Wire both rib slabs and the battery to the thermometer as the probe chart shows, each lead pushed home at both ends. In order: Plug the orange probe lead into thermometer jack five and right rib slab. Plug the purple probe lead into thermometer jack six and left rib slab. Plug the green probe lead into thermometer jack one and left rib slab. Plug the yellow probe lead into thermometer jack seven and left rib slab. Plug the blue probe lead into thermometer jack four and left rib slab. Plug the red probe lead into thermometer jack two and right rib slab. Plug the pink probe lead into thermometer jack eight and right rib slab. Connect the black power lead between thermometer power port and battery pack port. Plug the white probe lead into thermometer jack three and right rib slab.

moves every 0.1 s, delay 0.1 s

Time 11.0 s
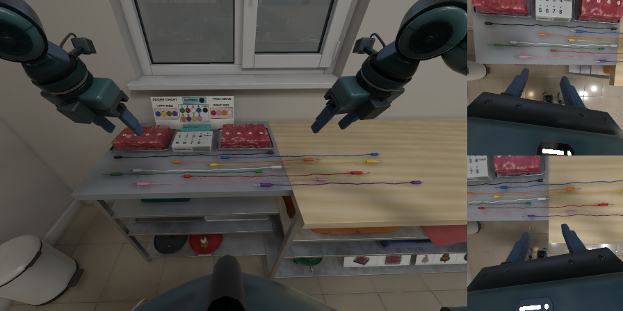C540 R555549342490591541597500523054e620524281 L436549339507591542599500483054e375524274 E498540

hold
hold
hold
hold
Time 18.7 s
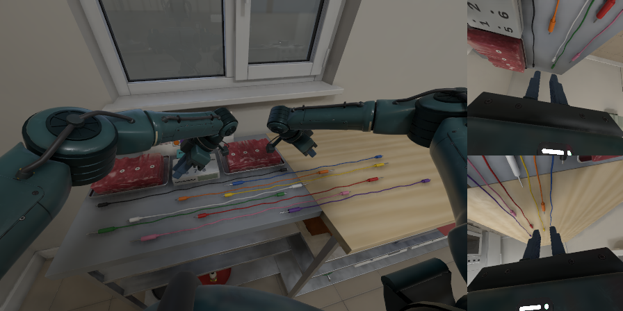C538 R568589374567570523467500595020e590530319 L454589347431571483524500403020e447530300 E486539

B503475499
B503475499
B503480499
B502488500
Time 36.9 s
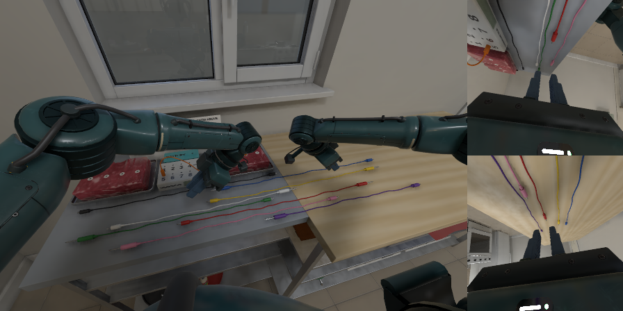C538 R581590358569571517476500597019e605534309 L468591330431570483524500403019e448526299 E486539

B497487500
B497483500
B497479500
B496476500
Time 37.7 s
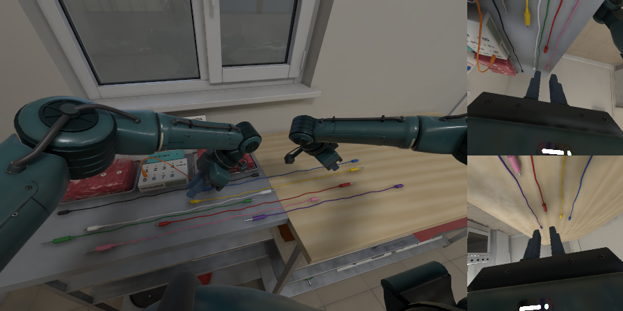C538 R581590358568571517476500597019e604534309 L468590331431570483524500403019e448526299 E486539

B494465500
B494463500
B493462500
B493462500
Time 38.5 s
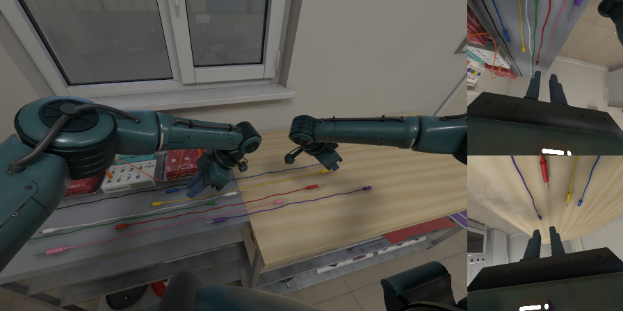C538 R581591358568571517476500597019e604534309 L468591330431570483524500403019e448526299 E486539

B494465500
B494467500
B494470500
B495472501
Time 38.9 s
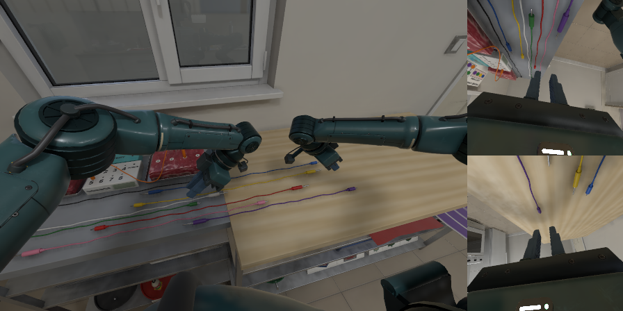C538 R581591358568571517476500597019e604534309 L468590330431570483524500403019e448526299 E486539

B496475501
B496477500
B496481500
B497485500
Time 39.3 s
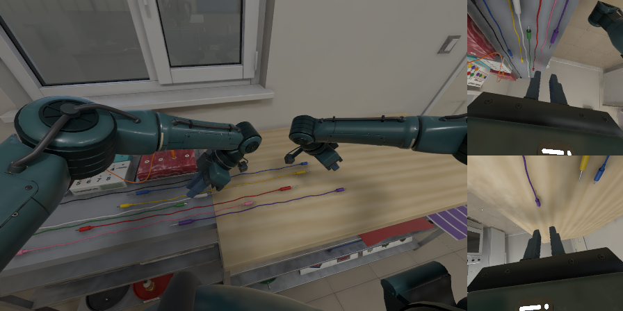C538 R581591358568571517476500597019e604534309 L468590330431570483524500403019e448526299 E486539

B498489500
B499492500
hold
hold
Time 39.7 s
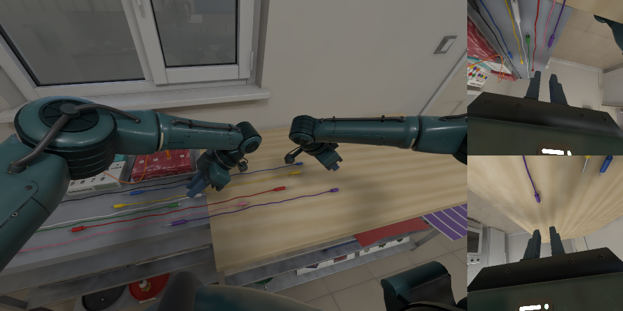C538 R581591358568571517476500597019e604534309 L468590330431570483524500403019e448526299 E486539

hold
hold
hold
R500515499 L500515500
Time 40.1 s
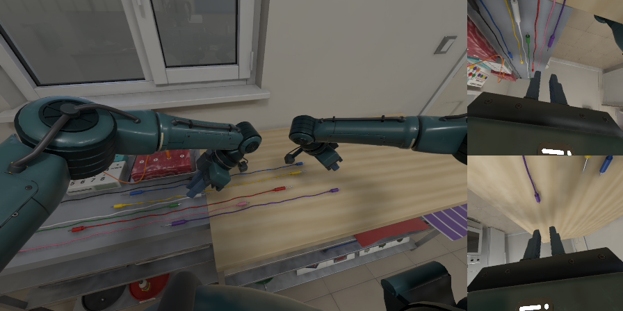C538 R581590358568571517476500597019e604534309 L468591330431570483524500403019e448526299 E486539

R500529499 L500530500
R501535499 L501536500
R501535498 L501536500
R501534498 L501535499
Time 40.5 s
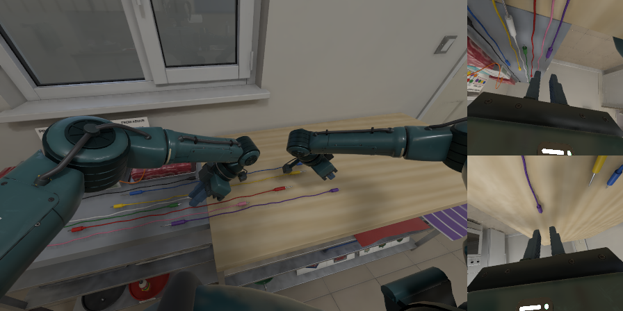C538 R581604358569571517476500597019e603539310 L468605330431570483524500403019e450536300 E486539

R501531499 L501532500500501499500e508518499
R500520499500501500500 L501521500
hold
hold
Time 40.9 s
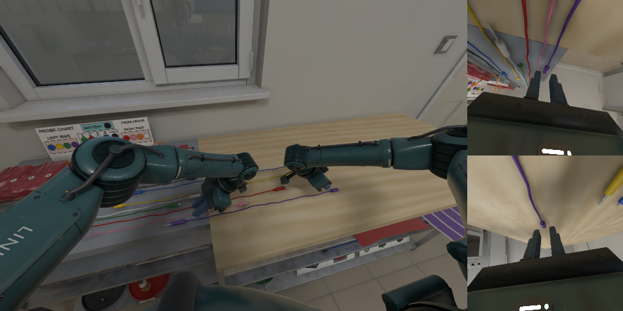C538 R581613357569571516477500597019e601543311 L468614330431571483524499403019e452541299 E486539

hold
hold
R508502501 L492502497
R516505501 L483505494
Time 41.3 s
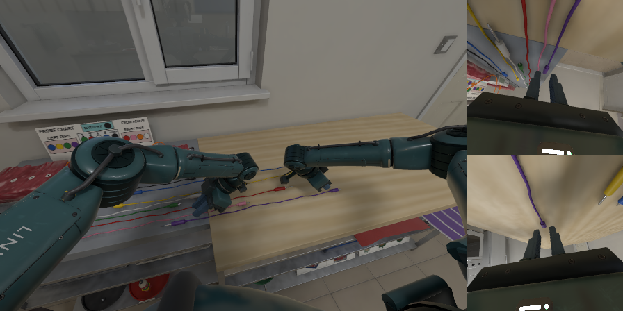C538 R583613358569571516477500597019e601543311 L467614330431571483523499403019e451541300 E486539

R521508501 L477507493
R523510502 L475508492
R520511502 L477510492
R514511501500500500495e503501497 L482511494500501500495
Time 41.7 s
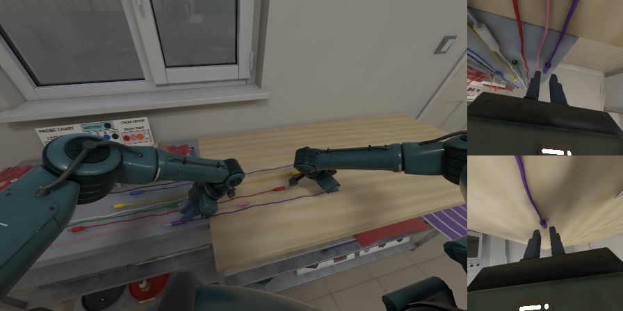C538 R592617358569571516477500597019e605544307 L457618327431571483523500403019e441540300 E486539

R508511501 L489511496
R504509500 L495510499
R501507500 L499508500
R500505500 L500506500
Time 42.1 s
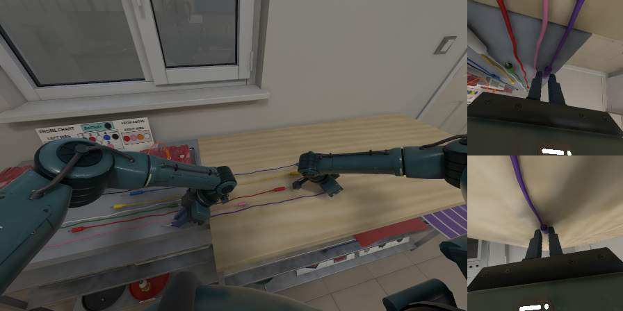C538 R594622359569571516477500597014e605545307 L454622326431571484523500403014e439543300 E486539

R499504500 L500504500
R500503500 L500503500
hold
hold
R500502500 L500502500
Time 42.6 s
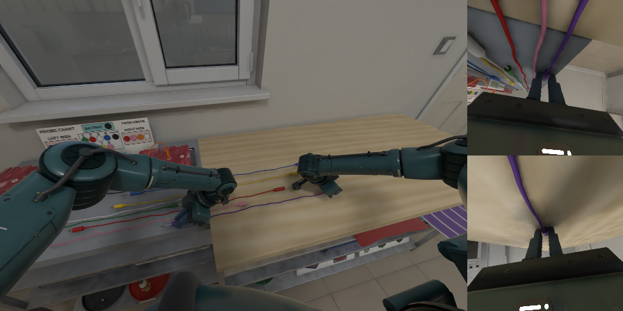C538 R594622359569570516477500597014e605545308 L454623326431571484523500403014e439543300 E486539

R500501500499500500486 L500501500500500500486
hold
hold
hold
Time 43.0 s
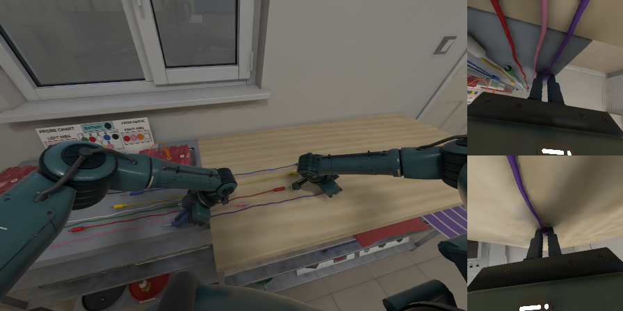C538 R594622359569570516477500597011e605545308 L454623326431570484522500403011e439543300 E486539

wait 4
R500500500 L500500500
R499496500 L501495500
R497490499500500501500 L502488501
R493481499502500501500 L503480502502499500500e500483501
R488476498504500501500e503491498 L504475502504499500500
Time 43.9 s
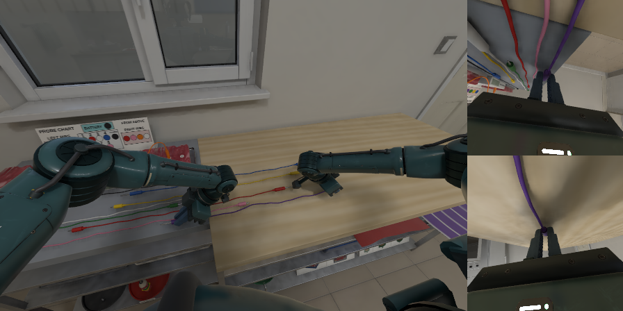C538 R592617358568571517477499597011e606543307 L454618326431571485523501403011e439539300 E486539

R480476497508500503500e502490499 L502475504509500501500
R472480497514501505500 L498478506516500502500
R464486496520501508500 L491482507523499502500
R458490496524501511500 L486485507527498502500
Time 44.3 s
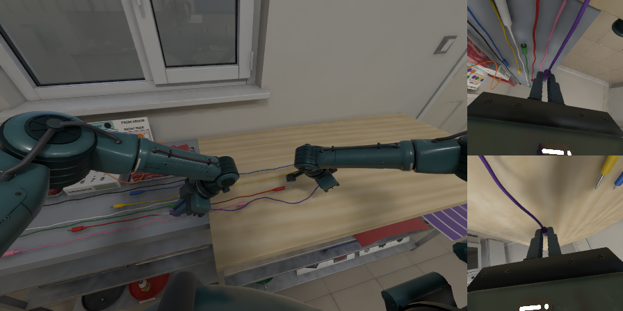C538 R581609357563571531479478595011e607541306 L454608329430571501523524406011e436529299 E486539

R455492495525502513500 L484488507529498500500
R453493495524503515500 L483488507530497499500
R452493495524504517500e485506512 L482487507530496497500
R450493494523505518500 L482487507529495495500
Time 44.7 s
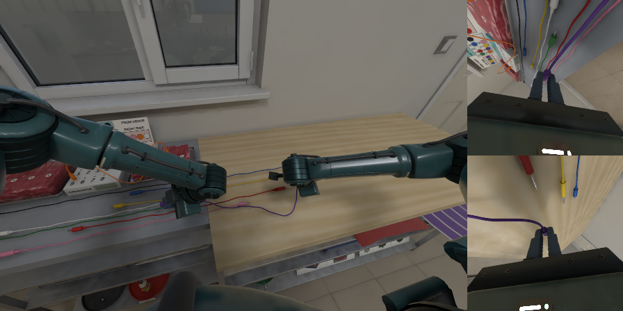C538 R560605355549568555492441580011e603544310 L446602332430565529528562427011e428521297 E486539

R449493493520506519500 L483487506528494493500
R448493492518507521500 L482487505527493491500
R447493491517508523500 L482486505526492488500e477489490
R446494490515509524500 L481487505525490486500
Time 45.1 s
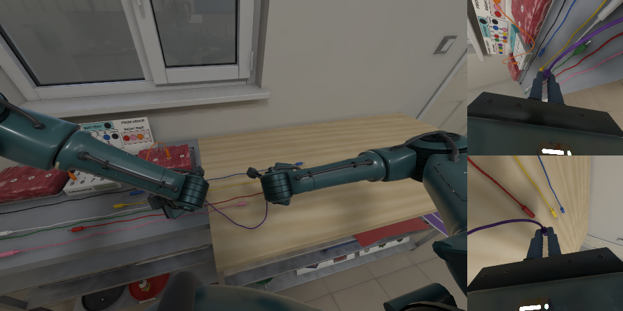C538 R538602351535563569521423560011e591550317 L439596334435559548544581460011e419516294 E486539

R446496490511510525500e464517514 L480490505523490484500
R445497490509510526500 L479493505522490482500
R445498490506510527500 L479495505519489479500
R446499489504509528500 L480497504517489477500e454514476
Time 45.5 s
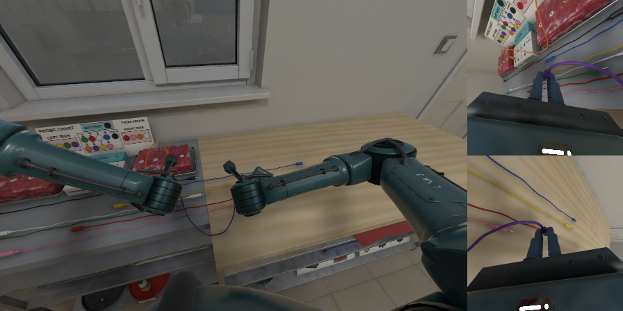C538 R514600347521564574558431543011e575559322 L430592336443559557569572495011e404515287 E486539

R447499489501508528500 L480499504514491476500e451517470
R446499489499508528500 L479500505513492474500e454514465
R447499489497506528500 L480499505511493473500e457510460
R449499489496505528500 L483499504509494472500e462511458
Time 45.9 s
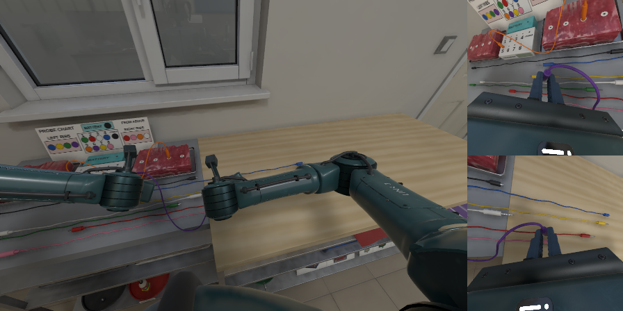C538 R491600342501570571586462535011e563567321 L421592338459566563590539517011e384522272 E486539

R454498490496504526500 L485499504508496474500e467511458
R460498492496502523500 L487499503507497477500e474511462
R471499494496501517500 L490499502505498482500
R482499496498500511500 L494499502503499488500
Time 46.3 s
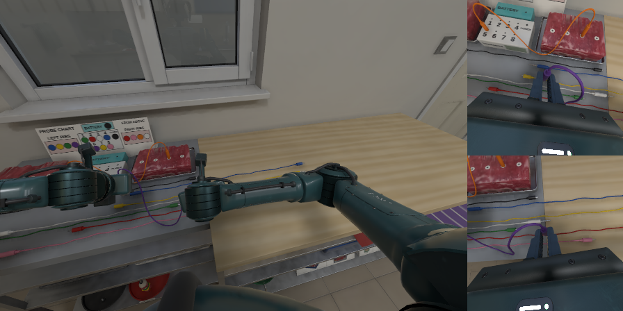C538 R473599338481572567594495532011e556573319 L415592340480570568597505524011e373527256 E486539

R492500498499500506500
L499500501500500499500
R500500500
hold
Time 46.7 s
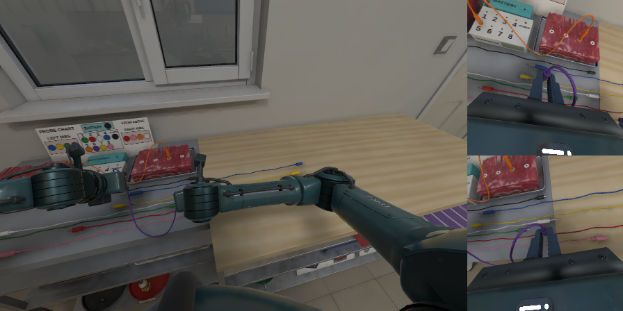C538 R471599338477571566595500533011e556575318 L414592340483571569597500524011e372527254 E486539

hold
hold
hold
hold
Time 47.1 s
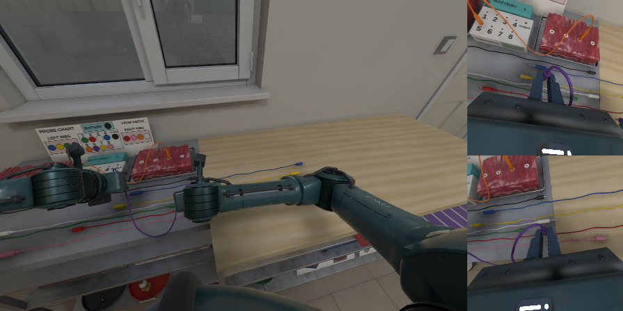C538 R471599338477571567595500533011e556575318 L414592340483571569597500524011e372527254 E486539

B500503500
B501506500
B502510500
B503514500
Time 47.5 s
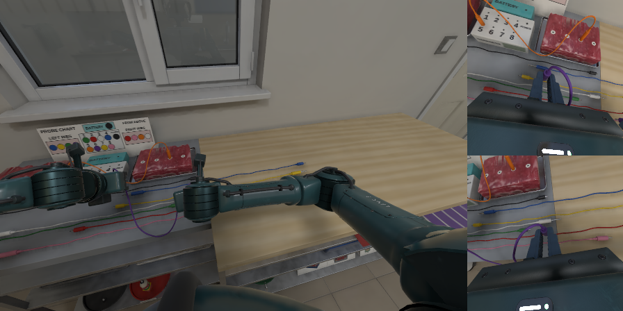C538 R471599338477571567595500533011e556575318 L414592340483571569597500524011e372527254 E486539

B504518500
B504521499
B504525499
B505528499
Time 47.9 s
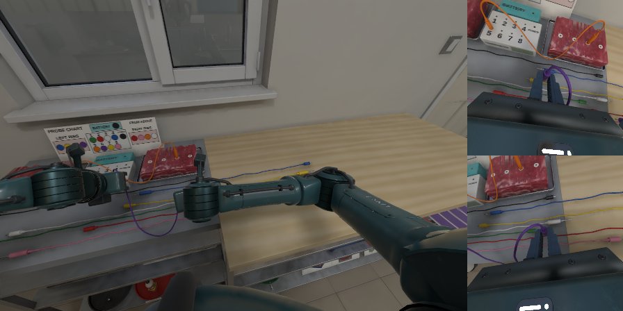C538 R471599338477571567595500533011e556575318 L414592340483571569597500524011e372527254 E486539

B506530500
B506532500
B506534499
B507536499
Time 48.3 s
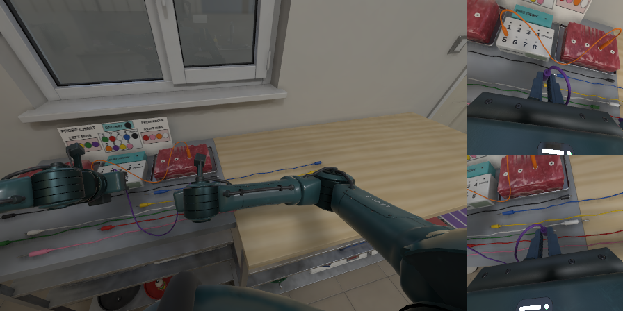C538 R471599338477571567595500533011e556575318 L414592340483571569597500524011e372527254 E486539

B507537499
L500500500 B507538500
B507539500
B507539499
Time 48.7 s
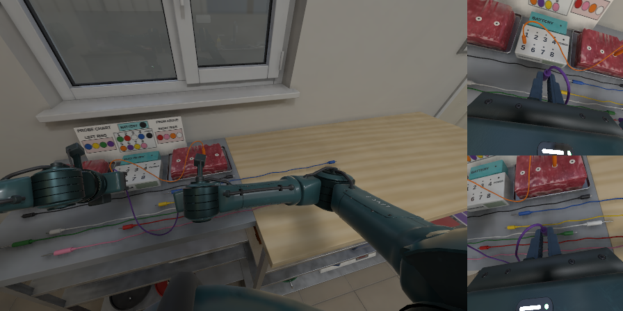C538 R471599338477571567595500533011e556575318 L414592340483571569597500524011e372527254 E486539

B507538499
B507536499
B507535499
B506534499
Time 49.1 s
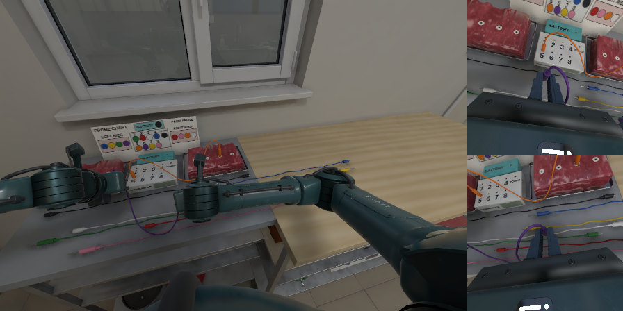C538 R471599338477571567595500533011e556575318 L414592340483571569597500524011e372527254 E486539

B506532500
B505529500
B505526500
B504523499
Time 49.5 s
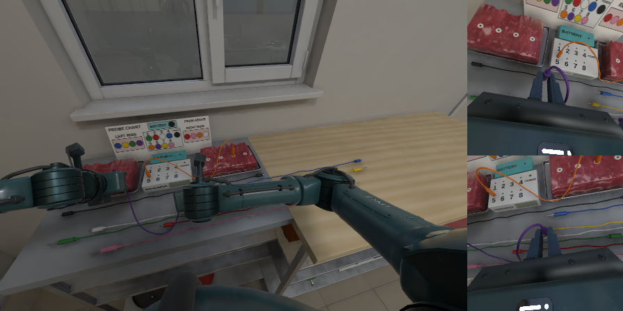C538 R471599338477571567595500533011e556575318 L414592340483571569597500524011e372527254 E486539

B504520499
B503516500
B502512500
B502508500
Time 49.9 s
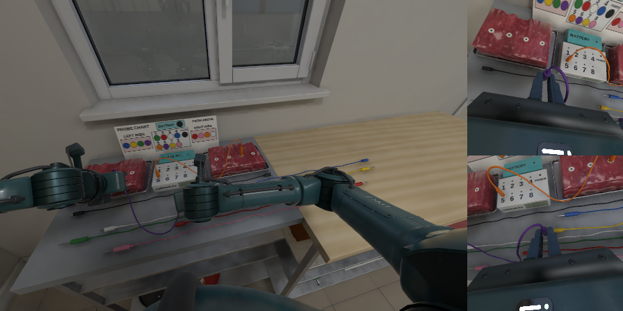C538 R471599338477571567595500533011e556575318 L414592340483571569597500524011e372527254 E486539

B501504500
hold
hold
hold
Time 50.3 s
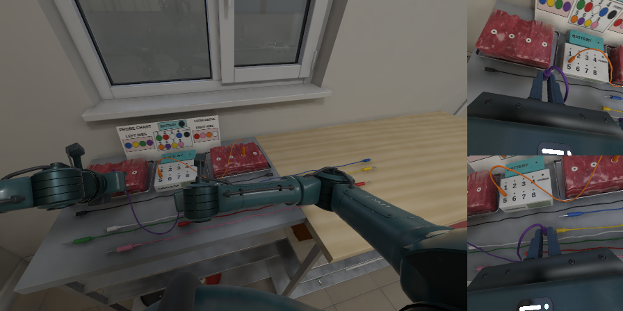C538 R471599338477571567595500533011e556575318 L414592340483571569597500524011e372527254 E486539

hold
L493500520
L486501539
L483501547e512498522
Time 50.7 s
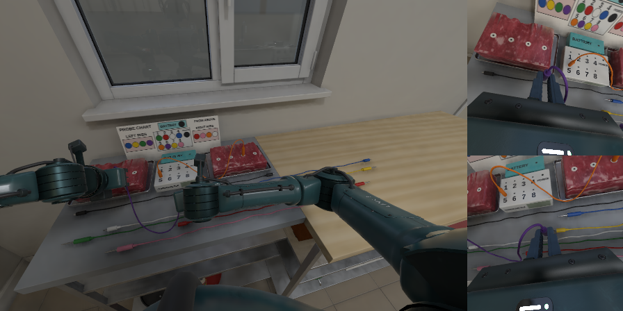C538 R471599338477571567595500533011e556575318 L411592348483571568597500524011e373527258 E486539

L483501545e513496522
L486503540
L489507534
L491510528
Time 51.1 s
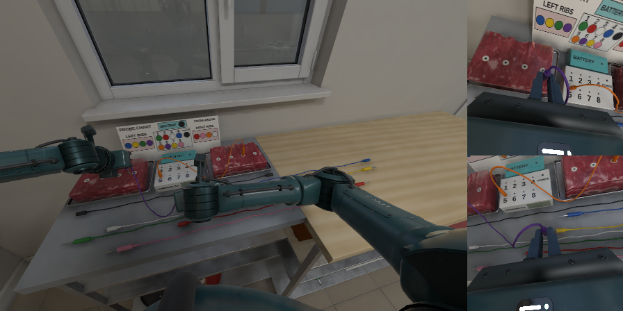C538 R471599338477571567595500533011e556575318 L405594365483571568597500524011e379528267 E486539

L493511522
L497507512
hold
hold
